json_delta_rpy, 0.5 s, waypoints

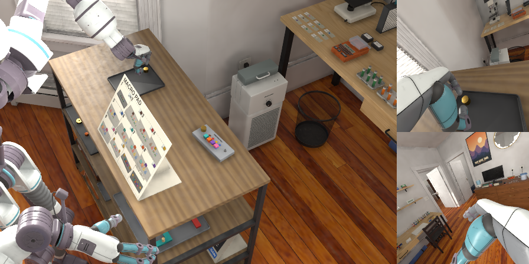R 653 -322 512, 41 70 -58, 88 -48 4, 119, tips 21 -14 152, 30 130 154, 6 130 155. L 218 775 36, 1 7 -100, -7 -99 -7, 18, tips 24 -31 133, 26 -85 135, 9 -55 93. Base. Camera 990 -926 1702, -18 63 -75, 95 30 2

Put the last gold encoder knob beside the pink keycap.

{"right": {"position": {"x": -0.1, "y": -0.6, "z": -0.2}, "rotation": {"roll": 0.1, "pitch": 0.1, "yaw": 0.0}, "thumb": {"thumb_x": -0.1, "thumb_y": 0.0, "thumb_z": 0.0}}, "left": {"position": {"x": -0.1, "y": -0.6, "z": -3.0}, "rotation": {"roll": 0.1, "pitch": 0.1, "yaw": 0.0}, "thumb": {"thumb_x": 0.3, "thumb_y": 0.2, "thumb_z": 0.0}, "index": {"index_x": 0.1, "index_y": 0.7, "index_z": -0.1}, "middle": {"middle_x": 0.0, "middle_y": 0.1, "middle_z": -1.3}}, "base": {"forward": 0.0, "left": 0.2, "turn_left": 0.0}}
